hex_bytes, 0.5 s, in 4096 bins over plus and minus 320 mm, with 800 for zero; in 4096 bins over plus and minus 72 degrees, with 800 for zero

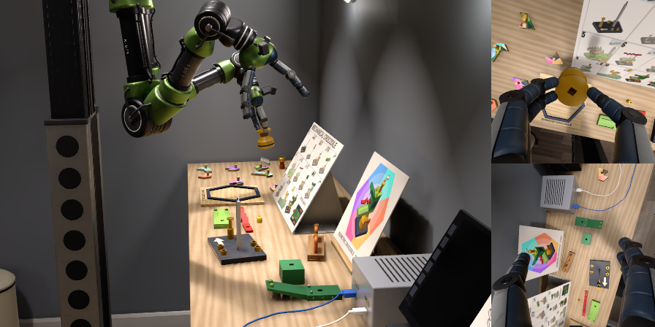R 66 206 1515, 35 91 -21, -90 27 -33, 126, tips 0 -75 146, 12 74 147, -12 74 147. L 56 400 2256, 27 96 7, 23 1 -97, 41, tips 0 29 144, 12 -29 146, -12 -29 146. Base. Camera 650, 0 23 97, 100 1 0

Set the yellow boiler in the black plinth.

80280080180080080000080080080080080080080080080073AB296F375A812964CAD800800800800800800800800800800800800
